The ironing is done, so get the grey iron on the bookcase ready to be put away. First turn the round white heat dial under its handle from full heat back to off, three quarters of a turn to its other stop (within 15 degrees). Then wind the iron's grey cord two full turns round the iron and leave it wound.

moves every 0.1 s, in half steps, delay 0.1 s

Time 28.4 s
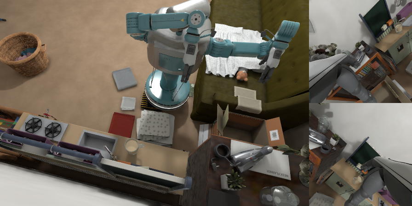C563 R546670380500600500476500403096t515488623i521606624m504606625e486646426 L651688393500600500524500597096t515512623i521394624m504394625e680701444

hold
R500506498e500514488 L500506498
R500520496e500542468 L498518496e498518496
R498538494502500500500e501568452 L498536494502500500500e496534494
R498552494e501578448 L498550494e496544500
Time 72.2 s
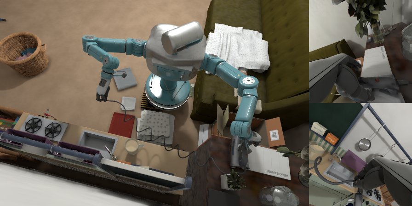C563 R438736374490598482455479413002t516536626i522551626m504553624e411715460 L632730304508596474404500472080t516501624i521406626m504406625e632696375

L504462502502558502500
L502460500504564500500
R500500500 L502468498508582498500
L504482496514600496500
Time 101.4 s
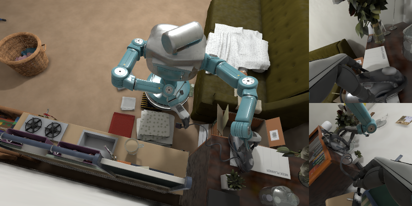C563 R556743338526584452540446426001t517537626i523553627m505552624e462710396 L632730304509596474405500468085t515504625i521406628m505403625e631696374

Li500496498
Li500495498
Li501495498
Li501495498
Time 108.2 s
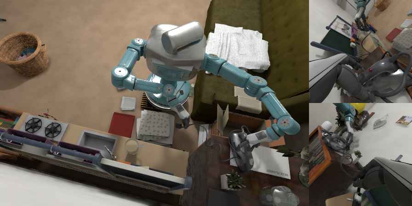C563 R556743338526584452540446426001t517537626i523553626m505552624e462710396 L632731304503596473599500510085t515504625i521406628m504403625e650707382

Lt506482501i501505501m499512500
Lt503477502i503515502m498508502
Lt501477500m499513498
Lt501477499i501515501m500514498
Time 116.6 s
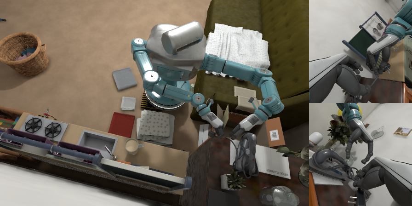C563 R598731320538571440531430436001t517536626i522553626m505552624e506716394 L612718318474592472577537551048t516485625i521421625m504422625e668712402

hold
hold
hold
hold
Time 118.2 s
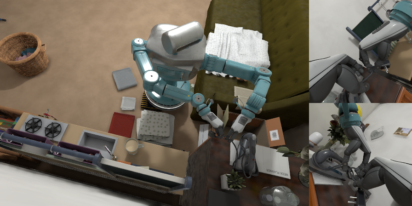C563 R598731320538571440531430436001t517536626i522553626m505552624e506716394 L608730318483593466555537575031t515477625i521431625m504431625e671716407

L498514494500498500500t500498500i500501500m500501500
Lt500496500i500503500m500502500
Lt500491498i500506499m500504499
Lt500501500i501500500m500501500
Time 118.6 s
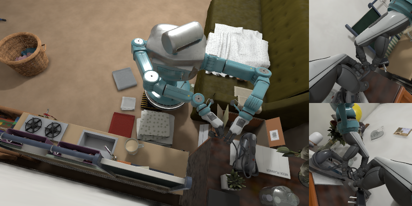C563 R598731320538571440531430436001t517536626i522553626m505552624e506716394 L608732317484593466554537576025t515473624i521434625m504432625e670717406

Lt500498501i500503501m500504501
Li500502501m500504501
Lt500497500i500505500m500505500
Lt500495500i500506500m500506500
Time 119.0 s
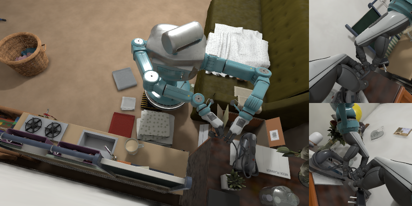C563 R598731320538571440531430436001t517536626i522553626m505552624e506716394 L608732317484593466554537576018t515470625i521437626m504437626e670717406

Lt500495500i500506500m500506500
Li500506500m500506500
Lt500496500i500506500m500506500
Lt500495500i500506500m500506500
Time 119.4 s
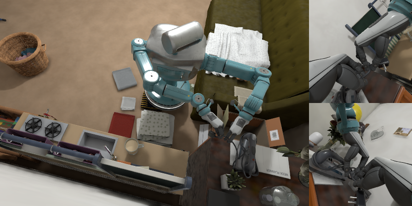C563 R598731320538571440531430436001t517536626i522553626m505552624e506716394 L608732317484593466554537576006t516465624i521444626m504444626e670717406

Lt499495500i500507499m500506500
Lt499494500i500507498m500507499
Lt500495498i499506498m500503498
Lt501484494i498513495m501507496
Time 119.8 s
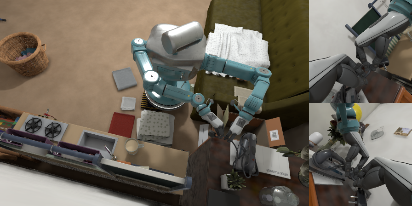C563 R598731320538571440531430436001t517536626i522553626m505552624e506716394 L608732317484593466554537576002t515464626i522447626m503448627e670717406

Lt502474489i497520491m501511494
R498498500 Lt503469486i497523489m501512494
Lt503470487
hold
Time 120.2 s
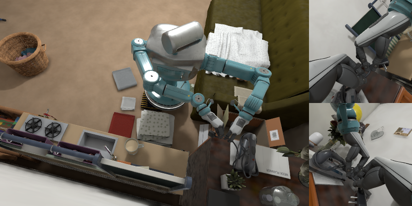C563 R599731320538571440531430436001t517536626i523553626m505552624e506716394 L608732317484593466554537576000t516462624i522449626m502450625e670717406

hold
hold
Rt501529488i497481492m500498499
Rt499509495i498498498m499508501
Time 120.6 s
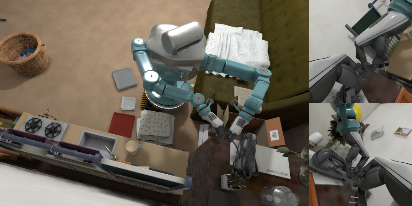C563 R598731320538571440531430436001t517536626i522553626m505553624e506716394 L608732317484593466554537576000t515461624i522449626m502450625e670717406

Rt498487499i499516499m499519502
Rt499483499i500521499m500516502
Rt499480499i500520499m500515501
Rt499485498i500510499m500507500 L500500502
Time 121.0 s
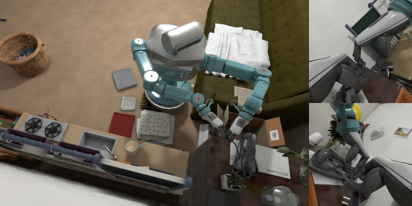C563 R598731320538571440531430436029t516525625i521569626m504569625e505716394 L608733317484593466554537576000t515461624i522450626m502450625e670717406

Lt502475490i497519492m503509496
Rt498493499i501502500 Lt501482494i498514494m503506497
Rt498497500 Lt501484495i498512495
Rt499500500i500500501 Lt502481493i498514494m502507496
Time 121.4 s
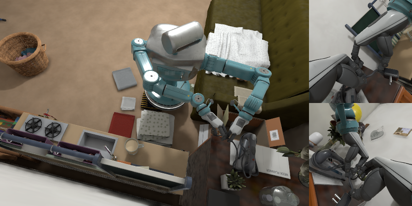C563 R598731320538571440531430436047t515513623i521575625m504574625e505716394 L608733317484593466554537576000t515462625i521450625m503450626e670717406

Rt499502500i500499500 Lt502478491i498516493m501509495
Rt500503501i500499500 Lt503475490i500517492
R492488510t500504501i500499500 Lt504473489i500520491m500510495
R476468524t501504501 Lt503472487i497521490m501511494
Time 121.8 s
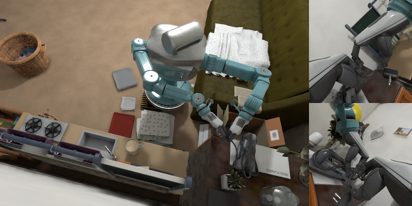C563 R598731320538571440531430436044t514515624i521575625m504575625e505716394 L608733317484593466554537576000t515461624i521449626m504450626e670717406

R458456540500502500500
R441454553502502500500e422458497
R429464561502504502500t500501500e416458501 L504496488500500498500
R421478563504506504500e416466505 L512488472500500496500
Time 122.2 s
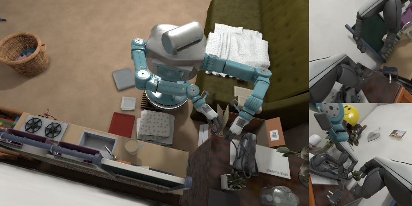C563 R588722329537571440530430436041t515519624i521574625m504575625e494710393 L608732316484593466554537576000t515461624i522450626m506450626e670717406

R419490563504508506500e420474509 L518492458498498488500
R419494565504508506500e424476513 L523500450496496480500
R417494565504508506500e426478517 L521506452494496476500
R417496563504508506500e430478521 L516510458494498478500
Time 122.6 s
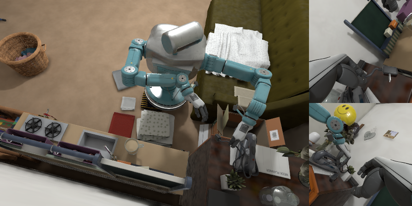C563 R570720343532573440529432433041t515519624i521574625m504575625e476704394 L612732307494593465557532576000t515461624i522450626m506450626e667713401

R419496563504508506500e432478525 L510508472496498484500
R421498563504506506500e436478529
R431498555504506506500e446482527 L502500498
R443498543504506504500e456488523
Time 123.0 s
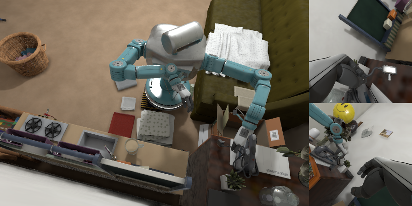C563 R553719356526575439528434430041t515519624i521574625m504575625e461700399 L615733302503593463559528576000t515461624i522450626m506450626e665711398

R464498528e474490518
R484500514502502502500
hold
L500500500
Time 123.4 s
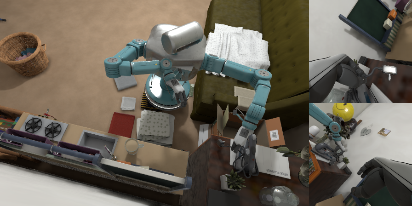C563 R546719361523577440528436429041t515519624i521574625m504575625e455698403 L615733302503593463559528576000t515461624i522450626m506450626e665711398

hold
hold
hold
L500518496
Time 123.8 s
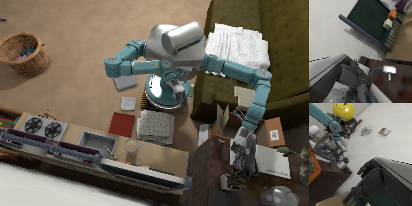C563 R547719361523577440528436428041t515519624i521574625m504575625e455698403 L615733302503593463559528576000t515461624i522450626m506450626e665711398

L502538490
L502546486
L502540488
L500526494
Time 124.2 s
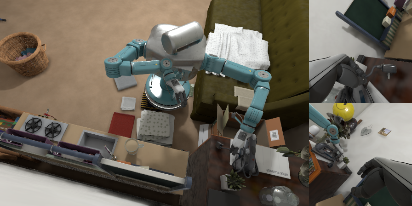C563 R547719361523577440528436428041t515519624i521574625m504575625e455698403 L615740300503593463559528576000t515461624i522450626m506450625e665712397

hold
hold
hold
Lt503475489i497518492m499507496
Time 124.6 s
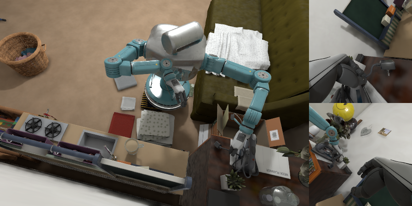C563 R547719361523577440528436429041t515519624i521574625m504575625e455698403 L615742300503593463559528576000t515461624i522450626m506451625e665713397

Lt501491496i499501499m499496499
Lt500510500i499487501m498487500
Lt500517500i500484500m499483500
Lt500517500i499479498m499486500
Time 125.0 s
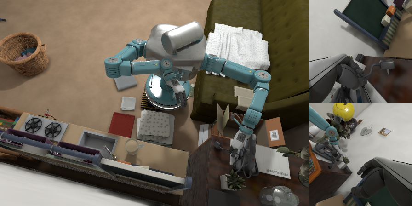C563 R547719361523577440528436428041t515519624i521574625m504575625e455698403 L615743300503593463559528576007t515465624i521444627m505442625e665713397

Lt500510500i500487499m500489500
Lt500503500m500494500
Lm500497500
hold
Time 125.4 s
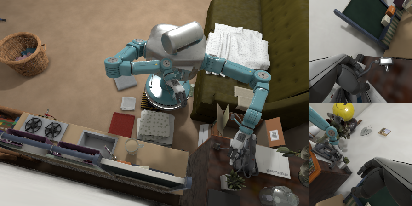C563 R547719361523577440528436428041t515519624i521574625m504575625e455698403 L615743300503593463559528576035t515478624i521428625m504429625e665713397

hold
hold
hold
hold
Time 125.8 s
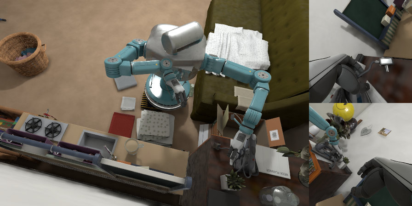C563 R547719361523577440528436428041t515519624i521574625m504575625e455698403 L615743300503593463559528576035t515478624i521428625m504429625e665713397

hold
hold
hold
L500484502
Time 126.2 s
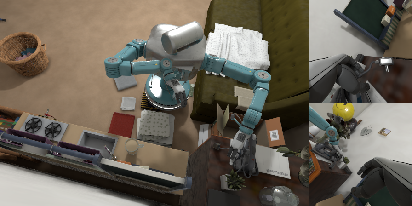C563 R547719361523577440528436428041t515519624i521574625m504575625e455698403 L615743300503593463559528576035t515478624i521428625m504429625e665713397

L500454508
L500426524
L502412542
L507422562
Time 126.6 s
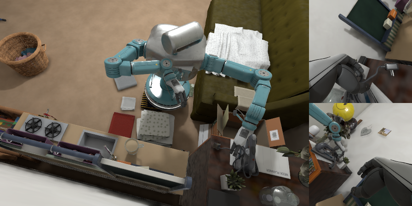C563 R547719361523577440528436429041t515519624i521574625m504575625e455698403 L615731303503593463559528576035t515478624i521428625m504429625e665711398

L513442584i500501500
L517458598
L517468604
L517472604
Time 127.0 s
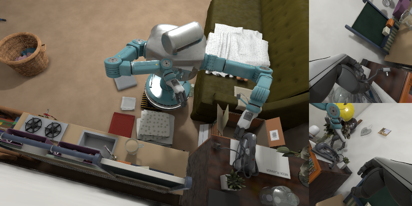C563 R547719361523577440528436428041t515519624i521574625m504575625e455698403 L618719322503593462559529576034t515478624i521429625m504429625e670713407

L517474604
L515476594
L513480576
L509486550
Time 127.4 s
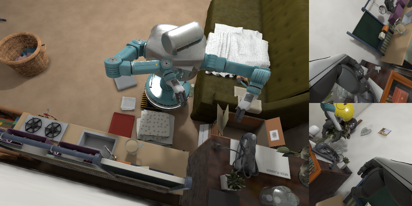C563 R547719361523577440528436428041t515519624i521574625m504575625e455698403 L621714342503592462559529576034t515478624i521429625m504429625e674721415

L504494522
hold
hold
hold
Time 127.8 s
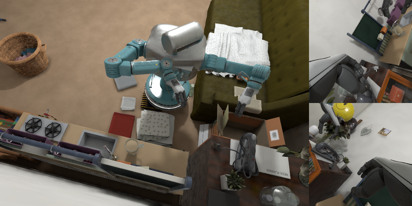C563 R547719361523577440528436428041t515519624i521574625m504575625e455698403 L622713347503593463559528576034t515478624i521429625m504429625e675723417

hold
hold
hold
hold
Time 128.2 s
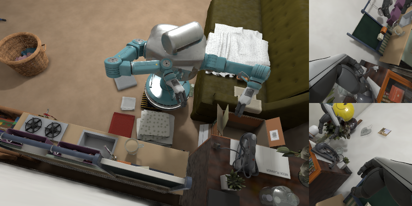C563 R547719361523577440528436428041t515519624i521574625m504575625e455698403 L622713347503593463559528576034t515478624i521429625m504429625e675723417

hold
L500500502
hold
L500500500
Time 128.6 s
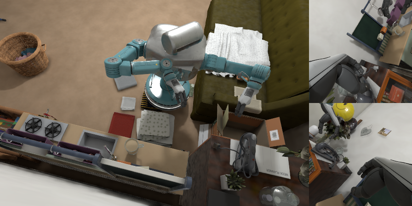C563 R547719361523577440528436428041t515519624i521574625m504575625e455698403 L622713347503593463559528576034t515478624i521429625m504429625e675723417

hold
hold
hold
hold
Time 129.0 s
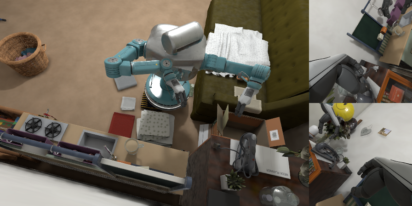C563 R547719361523577440528436428041t515519624i521574625m504575625e455698403 L622713347503593463559528576034t515478624i521429625m504429625e675723417

hold
hold
hold
hold
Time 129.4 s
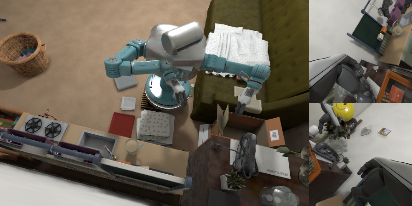C563 R547719361523577440528436428041t515519624i521574625m504575625e455698403 L622713347503593463559528576034t515478624i521429625m504429625e675723417

done
